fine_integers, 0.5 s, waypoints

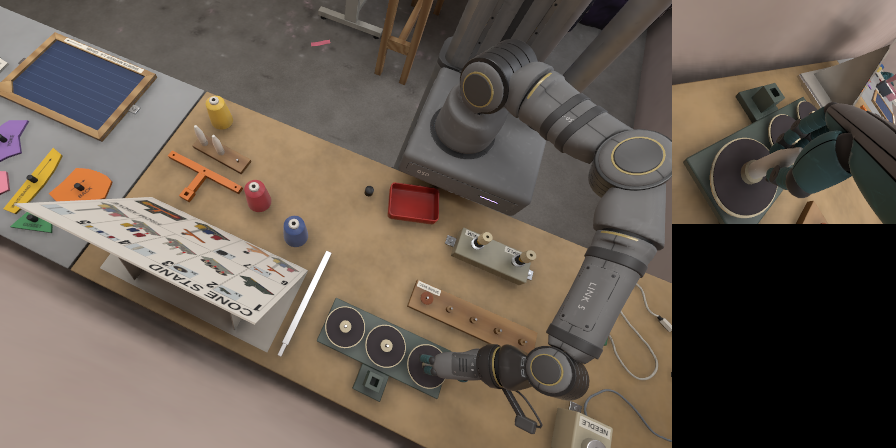R 552 116 77, 0 0 -100, 28 -96 0, 8, tips 10 29 104, 18 52 105, 3 49 104. Base. Camera 620 -101 761, -35 -10 -93, -40 91 5
55229,11551,7701,31054,4443,3,800,955,2949,10352,1828,5165,10543,261,4852,10444,0,0,0

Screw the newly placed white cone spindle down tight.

55248,11553,7659,31311,2221,-17,0,2342,5749,8850,1631,2858,9442,373,3976,9995,5,4,2
